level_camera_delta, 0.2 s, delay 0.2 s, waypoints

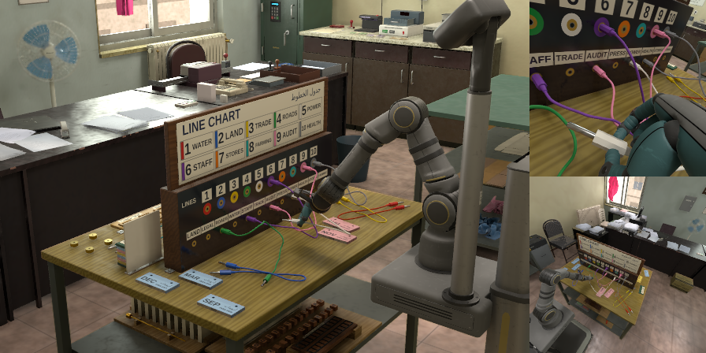R 97 848 2037, -50 86 9, 17 0 99, 3, tips 13 27 90, 16 47 92, 6 38 53. Base. Camera 942, 0 32 95, 100 1 0

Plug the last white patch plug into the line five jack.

R460440570496549493497t506526482i506475478m500500501 B500499500
